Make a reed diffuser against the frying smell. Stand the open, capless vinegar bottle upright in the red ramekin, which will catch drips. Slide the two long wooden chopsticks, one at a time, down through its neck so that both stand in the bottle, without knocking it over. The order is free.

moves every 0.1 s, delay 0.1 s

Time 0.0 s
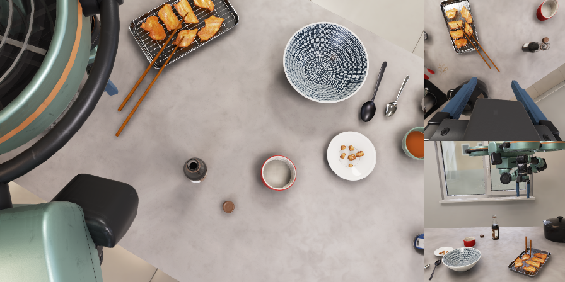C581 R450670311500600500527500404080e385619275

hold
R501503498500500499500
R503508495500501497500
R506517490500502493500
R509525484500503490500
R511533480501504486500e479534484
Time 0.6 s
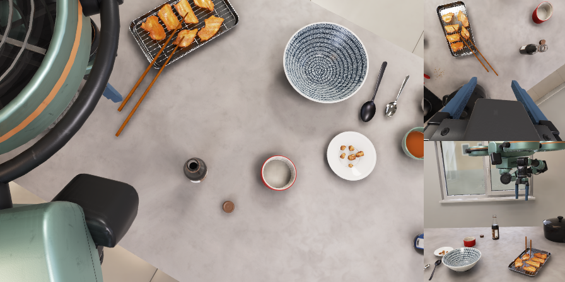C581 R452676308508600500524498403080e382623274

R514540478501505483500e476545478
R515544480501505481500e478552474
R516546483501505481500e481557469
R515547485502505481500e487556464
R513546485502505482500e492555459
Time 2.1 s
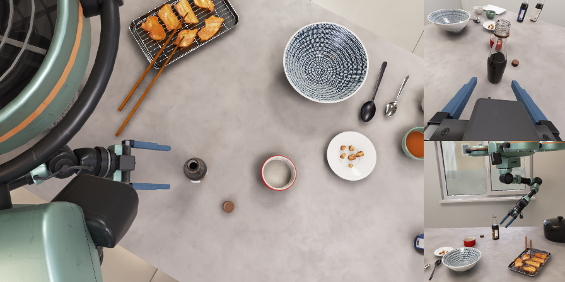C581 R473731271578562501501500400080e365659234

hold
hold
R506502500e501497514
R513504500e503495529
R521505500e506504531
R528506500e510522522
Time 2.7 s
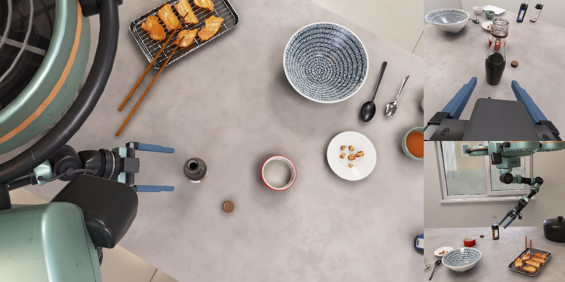C581 R476732270579562501501500400080e366658240

R532507500e513536512
R531508500500500500490e515541505
R524506500e514533501
R516504500e510522499
R507502500
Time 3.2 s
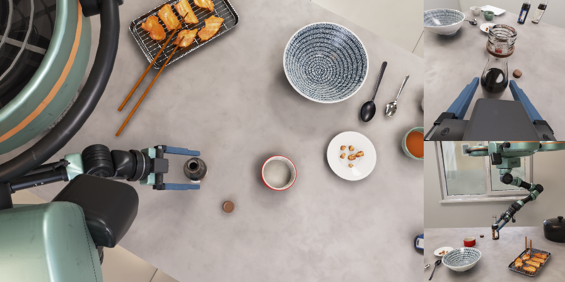C581 R491735270579562500500500400070e373675247

hold
R500500500
R500500500500500500474
hold
hold
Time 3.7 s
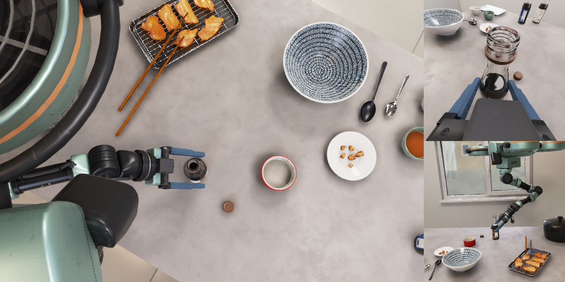C581 R493736270579562500500500400058e374677247

hold
hold
hold
R502495500500501500500
R505489499500502500500
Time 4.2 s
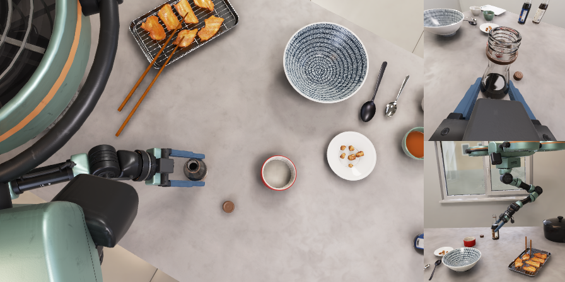C581 R493736270579562500500500400056e374677247

R509480499501504499500
R513473498501506499500
R521469498500507500500
R530469498500509500500
R540477498500510499500e534516541
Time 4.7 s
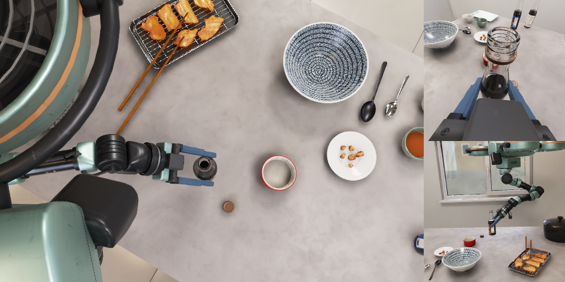C581 R501724269578562492490500401055e377677256

R547487498500510499500e544521541
R549495497500509499500
R549499497500509499500
R548501498500509499500
R545501499500508500500
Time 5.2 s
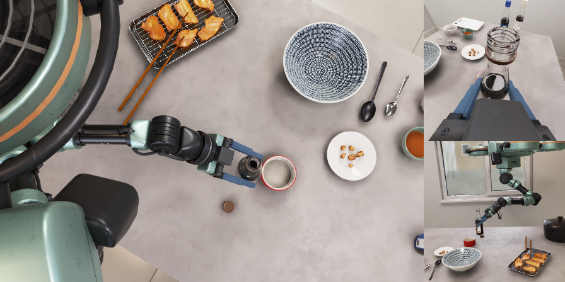C581 R527719268575562477471499404055e401685278

R538501499501506500500
R531501500501505499500
R521500500500504499500
R513499501
R506499501
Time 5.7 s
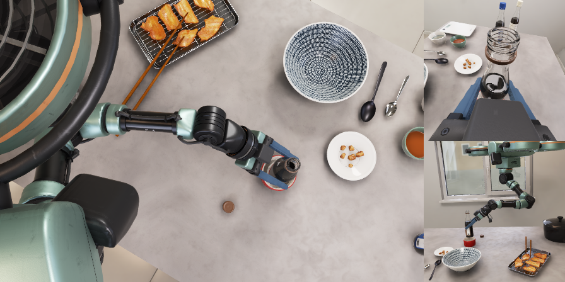C581 R545720267572562469461499408055e423687288

hold
hold
hold
R499499501500501500500
R499500500
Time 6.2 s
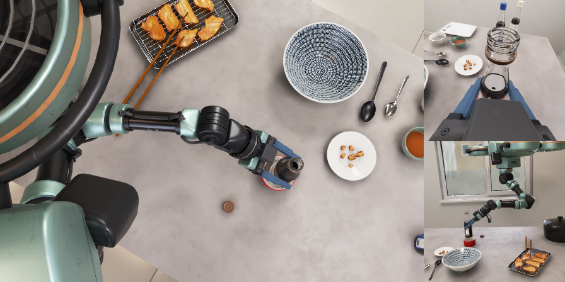C581 R546720267572562469461500408055e424687288

R500504500
R499510500
R499519501
R499525501
R499522501
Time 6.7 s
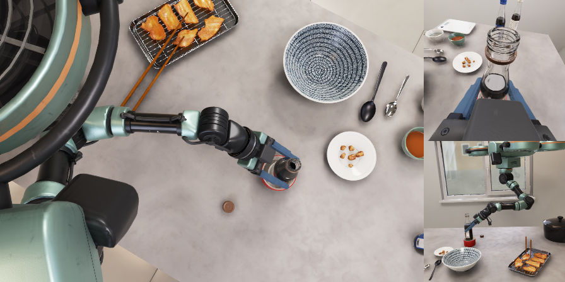C581 R545727267572562468460500408055e424688287

R499517501
R499512500
R499507499
R499503501
hold
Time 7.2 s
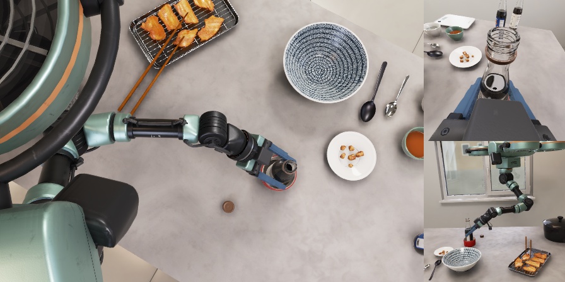C581 R545734267572561468460500408055e424692284

hold
R500499500500500500500
hold
hold
hold
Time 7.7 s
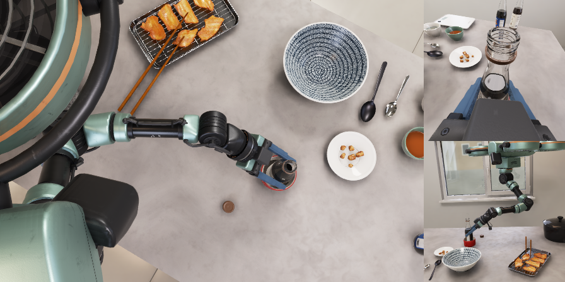C581 R545734267572561468460500408055e424692284

R500500500500500500512
hold
hold
hold
R498500501500500500513
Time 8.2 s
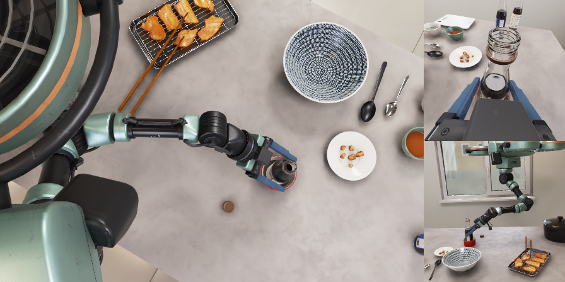C581 R545734267572561468460500408067e424692284

R492501504
R484500507
R475498510
R467496514503501500500
R460497517508503500500
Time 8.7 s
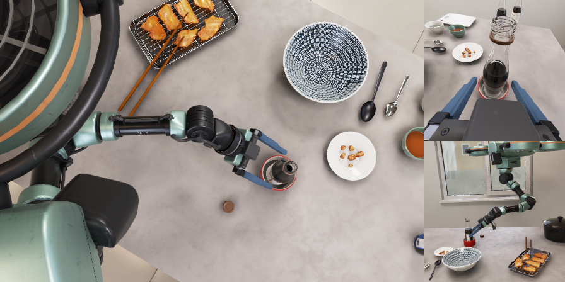C581 R537733271573561469460500408080e417691283

R457498518514505500500
R460500516521508500500
R463501515526510500500
R464501515527511500500
R464501515526511501460
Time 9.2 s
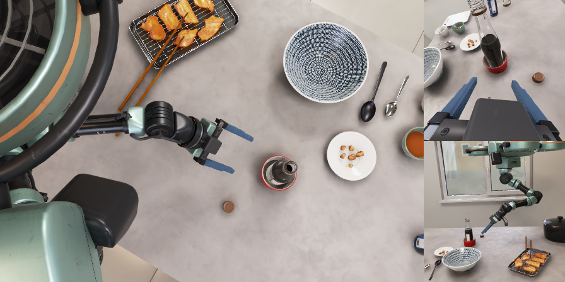C581 R515733280570570484449532420080e398682279

R464502515526511502460
R464503515525512503460
R464503515525512505461
R465504515525512506500
R464505515525513506500
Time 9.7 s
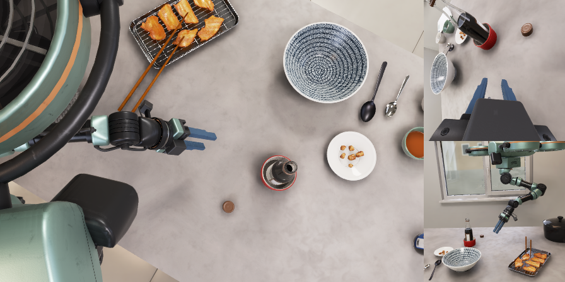C581 R495734288564577505432560457025e383669272

R463506516524513507500
R463507516524513509500
R463508516523513511500
R463509515522512511500
R463509515522512511500
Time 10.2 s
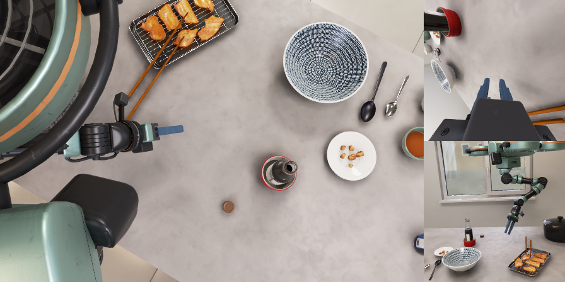C581 R474738297555579526417556504022e374657264

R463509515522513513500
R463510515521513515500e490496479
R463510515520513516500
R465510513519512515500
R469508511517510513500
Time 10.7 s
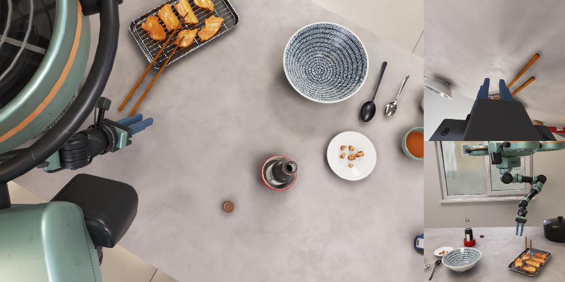C581 R454743305543578546412523542022e368653253

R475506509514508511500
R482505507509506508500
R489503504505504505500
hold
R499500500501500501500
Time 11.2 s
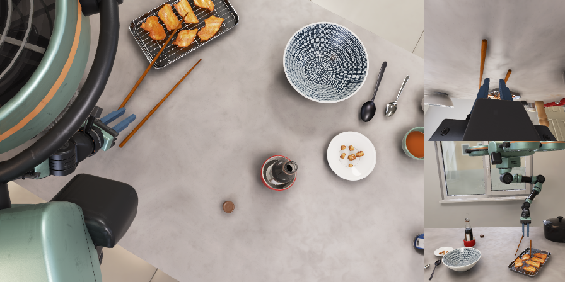C581 R444746308537574556417500555022e366653246

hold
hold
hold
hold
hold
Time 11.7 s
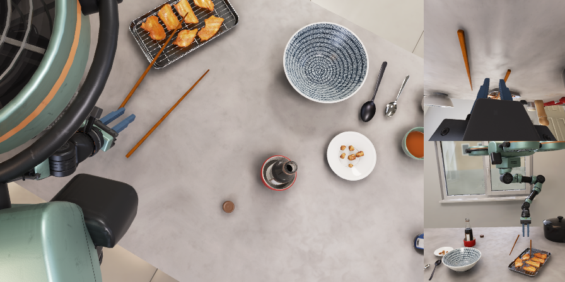C581 R444746308537574556417500555022e366654245

R503501496499501500500
R506501490498502501500
R511502483497505503500
R515502476496507504500e503496513
R516503473495507504500e502497512
R516504474495507503500e504502511
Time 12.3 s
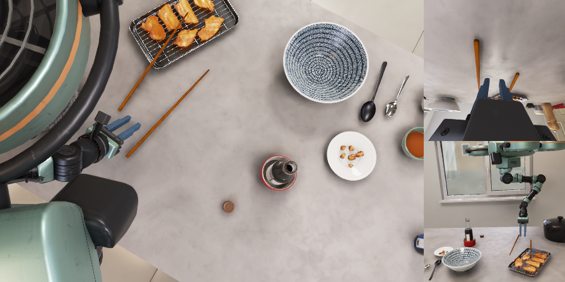C581 R448747301538578550420499561022e367652249

R513509485496505502500e505510509
R511513497498503501500e505517506
R507513503
R504511504
R502506502
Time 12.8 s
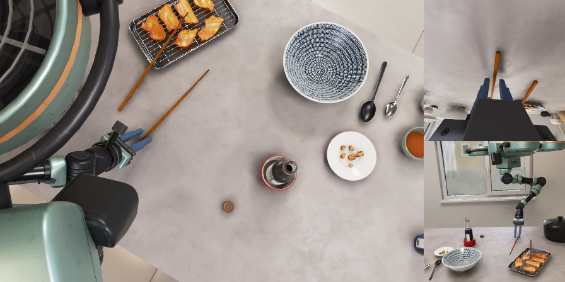C581 R455752295538582543425500567022e369658253

R501502501
hold
R500500500500500500478
hold
hold
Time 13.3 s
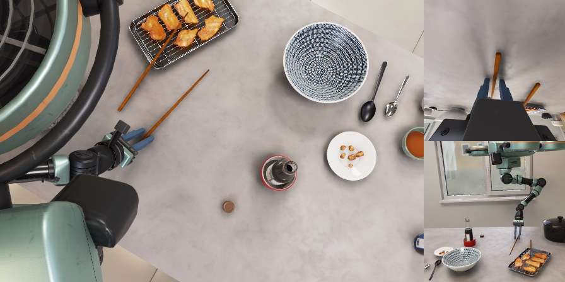C581 R455753296538582543425500567020e370660254

hold
hold
hold
R500498500
R500492500e500493500
R500485500e500485500
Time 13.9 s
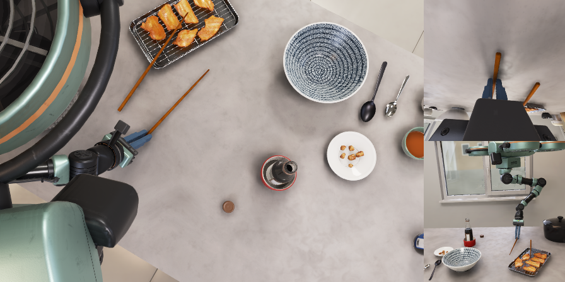C581 R455753295538582543425500567007e370659254

R500479500e500479501
R500478500e500479501
R500481500e500482500
R500483500e500483500
R500482500e500482500
